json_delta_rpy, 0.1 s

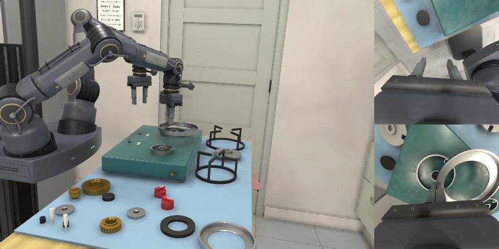R 471 164 987, 0 0 -100, 67 -74 0, 3. L 275 331 1029, 0 0 -100, -47 -88 0, 54. Base. Camera 763 -989 1274, -18 95 -24, 98 20 5

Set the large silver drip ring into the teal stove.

{"right": {"position": {"x": -8.8, "y": 16.9, "z": -4.1}, "grip": 0.00}}
